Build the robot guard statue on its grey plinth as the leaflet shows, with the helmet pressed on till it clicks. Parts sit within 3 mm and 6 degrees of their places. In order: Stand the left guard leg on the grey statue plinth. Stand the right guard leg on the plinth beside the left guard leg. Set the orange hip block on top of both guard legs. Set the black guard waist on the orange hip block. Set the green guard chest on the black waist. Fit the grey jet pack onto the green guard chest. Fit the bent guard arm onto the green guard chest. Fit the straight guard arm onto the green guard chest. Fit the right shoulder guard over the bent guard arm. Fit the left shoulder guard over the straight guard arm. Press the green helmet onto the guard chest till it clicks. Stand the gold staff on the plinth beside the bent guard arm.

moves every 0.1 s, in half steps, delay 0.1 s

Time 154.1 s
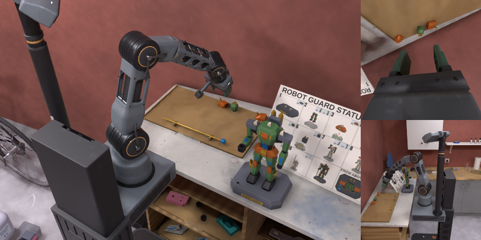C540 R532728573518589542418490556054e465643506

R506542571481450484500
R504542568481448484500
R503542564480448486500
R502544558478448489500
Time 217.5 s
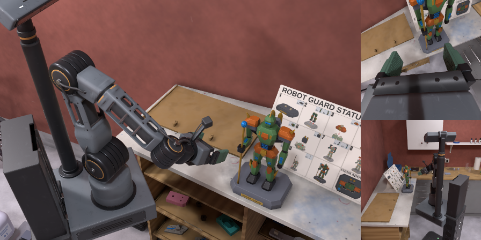C540 R516704463567548557565499424094e419640473

hold
hold
hold
hold
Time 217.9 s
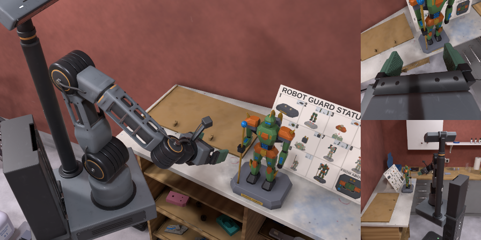C540 R516704463567548557565499424094e419640473

done
